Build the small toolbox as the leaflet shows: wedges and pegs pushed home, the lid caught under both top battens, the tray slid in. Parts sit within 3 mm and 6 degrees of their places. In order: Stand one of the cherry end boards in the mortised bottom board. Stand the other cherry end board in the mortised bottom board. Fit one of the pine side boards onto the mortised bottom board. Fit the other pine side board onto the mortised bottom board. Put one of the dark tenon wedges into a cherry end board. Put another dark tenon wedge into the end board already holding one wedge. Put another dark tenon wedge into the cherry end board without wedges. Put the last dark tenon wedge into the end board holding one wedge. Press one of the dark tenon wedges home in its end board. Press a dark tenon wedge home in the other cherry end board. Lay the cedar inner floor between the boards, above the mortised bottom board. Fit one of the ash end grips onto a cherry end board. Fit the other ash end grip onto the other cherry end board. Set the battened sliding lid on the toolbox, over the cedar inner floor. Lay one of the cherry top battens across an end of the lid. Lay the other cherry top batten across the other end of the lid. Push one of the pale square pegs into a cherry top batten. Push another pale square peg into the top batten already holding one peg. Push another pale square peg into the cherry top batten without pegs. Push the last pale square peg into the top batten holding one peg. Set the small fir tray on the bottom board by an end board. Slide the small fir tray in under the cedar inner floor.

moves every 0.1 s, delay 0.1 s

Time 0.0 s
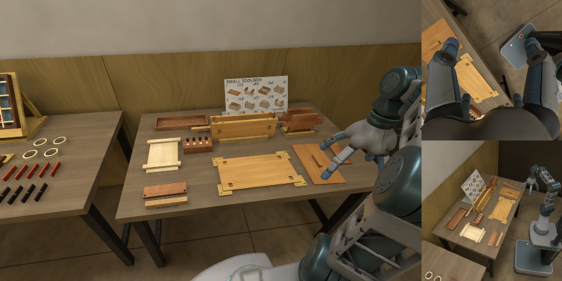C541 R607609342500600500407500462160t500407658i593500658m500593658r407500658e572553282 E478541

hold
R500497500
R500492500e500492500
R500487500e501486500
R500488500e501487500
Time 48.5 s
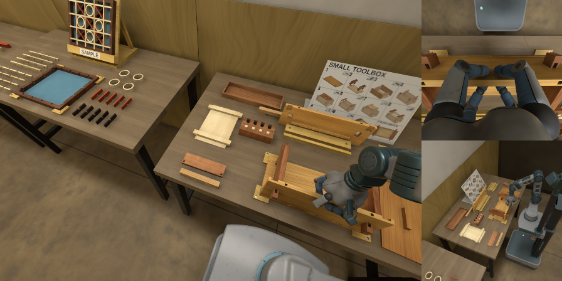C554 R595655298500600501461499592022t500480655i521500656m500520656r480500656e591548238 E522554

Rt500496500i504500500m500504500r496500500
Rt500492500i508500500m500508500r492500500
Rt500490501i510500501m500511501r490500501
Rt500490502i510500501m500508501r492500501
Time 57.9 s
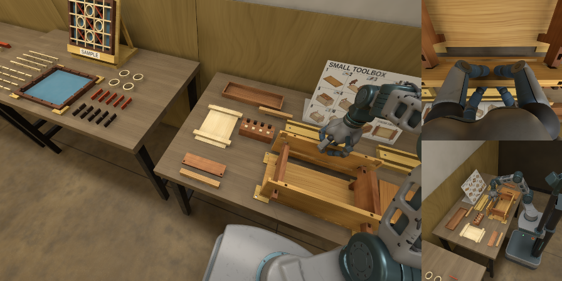C554 R616655349499600502461498592021t500481655i519500656m500520656r480500656e601558285 E522554

R498499496
R498498496
R498498496
R498499494500500500500
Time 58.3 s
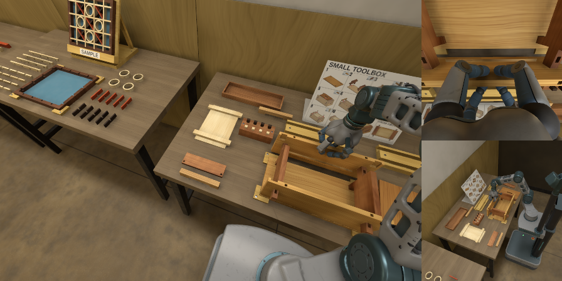C554 R615655348499600502461498592021t500481655i519500656m500520656r480500656e600557284 E522554

R498499494
R498498494
R498498495
R498498495
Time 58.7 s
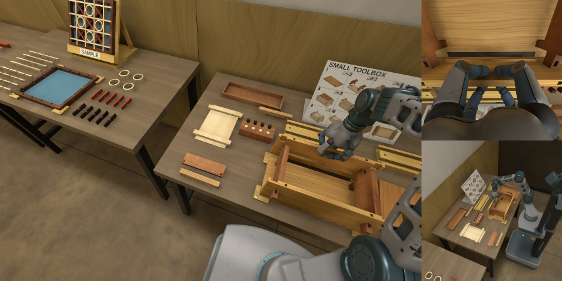C554 R615655345499600502461498592021t500481655i519500656m500520656r480500656e600556282 E522554

R498498495
R497498494
R497499494
R498498494
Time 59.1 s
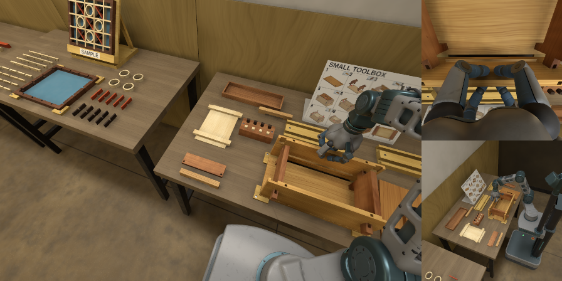C554 R614655343499600502461498592021t500481655i519500656m500520656r480500656e599555280 E522554

R498498495
R498499494
R498499494
R498498494
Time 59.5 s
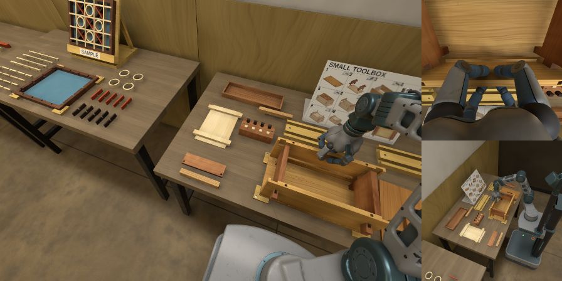C554 R613655341499600502461498592021t500481655i519500656m500520656r480500656e599555278 E522554

R498499494
R497499494
R498499495
R498499496
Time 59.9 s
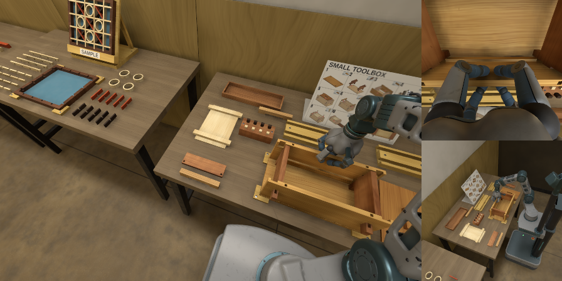C554 R612655338500600502461498592021t500481655i519500656m500520656r480500656e598554276 E522554

R498499496
hold
Rt500519489i466501476
hold
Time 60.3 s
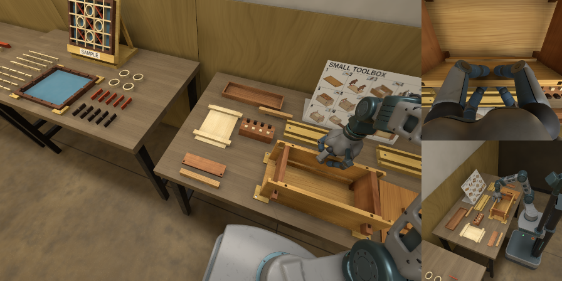C554 R611655338500600502461498592021t500481655i519500656m500520656r480500656e598554275 E522554

hold
R500500499t500510495i482500490m500481489r519500490
Rt500501500i500500499m500501500r501500500
R500500500t500498500i502500500m500502500r498500500
Rt500496500i504500500m500504500r496500500
Rt500491500i509500500m500508500r492500500
Rt500489501i511500500m500509500r490500500
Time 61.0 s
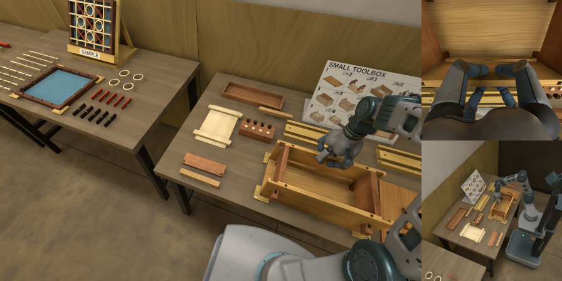C554 R611655338499600502461498592031t500475656i524500656m500525656r475500656e598554276 E522554

Ri509500501m500508501r492500501
Rt500496501i504500501m500504501r496500501
hold
Rt500500501
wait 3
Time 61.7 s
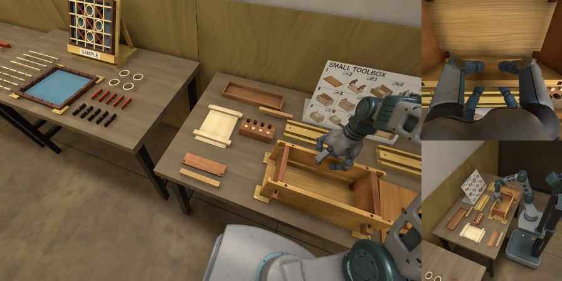C554 R611655338499600502461498592047t500467658i532500657m500533657r467500657e598554276 E522554

R500488499
R501476500t500505500i496500500m500495500r505500500
R502469504500502500500
R503471511500504500500t500505500i496500500m500495500
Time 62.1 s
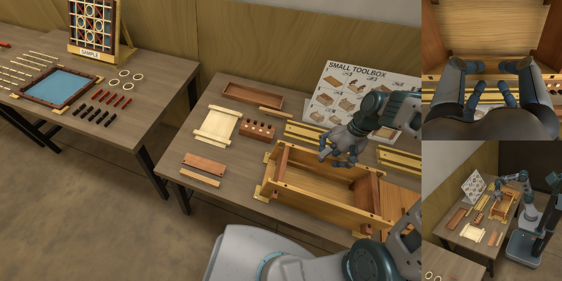C554 R612647338499600502462498592040t500471658i530500657m500530657r470500657e598552273 E522554

R508484525500510500500t500505500i496500500m500495500r505500500
R513498538500515500500t500501500i498500500m500499500r501500500
R516506546499518500500t500506498i492500497m500492497r508500497
R516508546499519500500t500501500i497500500m500498500r502500500e509522544
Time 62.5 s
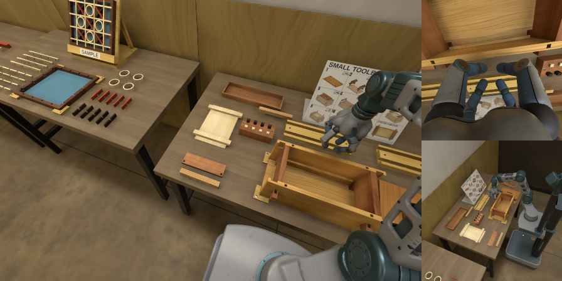C554 R617643353499600501481499598032t500475657i526500657m500526657r474500657e599556285 E522554

R514508545500519500500t500505498i493500497m500492497r507500497
R513507543501519500500t500508497i488500495m500488495r512500495
R508507541501519500500t500499500i502500501m500502501r498500501
R504508538501519499500t500496502i505500503r495500503
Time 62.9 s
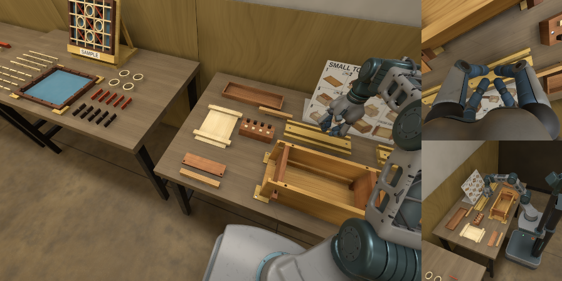C554 R622646371499600501509499600016t500481655i517500653m500516654r483500654e602566303 E522554

R500507534500519499500
R495507532500519500500
R489507528501518500500
R485507523501518499500
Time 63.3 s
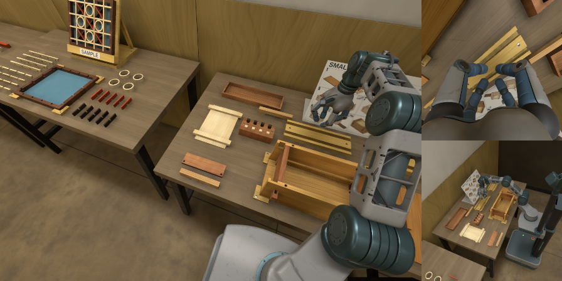C554 R619650386499600501540500592029t500476657i524500657m500524657r476500657e600573316 E522554

R479507519500519499500
R473507516500519500500
R467507511500518500500
R463507506500518500500
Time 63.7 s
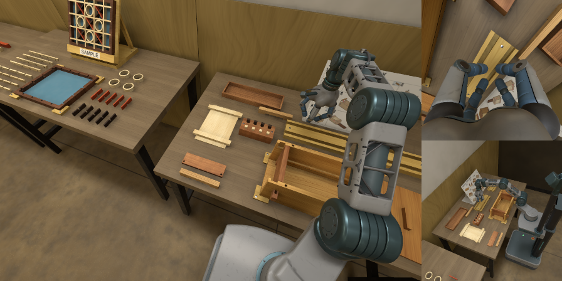C554 R609653392500600500561500579029t500476657i524500657m500524657r476500657e593575322 E522554

R457507503501519500500
R453506501500519500500e479494499
R452506500500519500500e479496500
R453507500500518500500
